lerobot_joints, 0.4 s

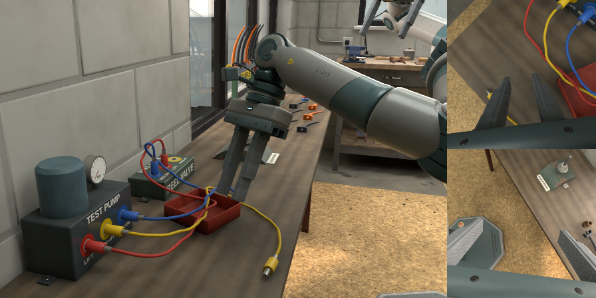R joints 101 33 -41 134 -62 94 38, 358 -53 381, 14 49 -86, 97 -26 1, 128. L joints 115 111 -99 121 62 -105 -102, 307 744 127, 6 43 -90, 97 -25 -5, 36. Torso joints 635. Camera -134 1295 438, 61 -73 -31, -76 -64 1
{"right_j1.pos": 101.4, "right_j2.pos": 32.7, "right_j3.pos": -41.5, "right_j4.pos": 134.3, "right_j5.pos": -61.6, "right_j6.pos": 94.2, "right_j7.pos": 37.7, "right_grip.pos": 100, "left_j1.pos": 114.7, "left_j2.pos": 111.4, "left_j3.pos": -99.3, "left_j4.pos": 121.3, "left_j5.pos": 62.2, "left_j6.pos": -105.5, "left_j7.pos": -102.0, "left_grip.pos": 28, "t1.pos": 634.7}

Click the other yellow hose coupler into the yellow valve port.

{"right_j1.pos": 101.4, "right_j2.pos": 32.7, "right_j3.pos": -41.5, "right_j4.pos": 134.2, "right_j5.pos": -61.7, "right_j6.pos": 94.2, "right_j7.pos": 37.7, "right_grip.pos": 100, "left_j1.pos": 100.2, "left_j2.pos": 114.6, "left_j3.pos": -95.1, "left_j4.pos": 127.7, "left_j5.pos": 62.6, "left_j6.pos": -105.1, "left_j7.pos": -76.1, "left_grip.pos": 31, "t1.pos": 634.5}
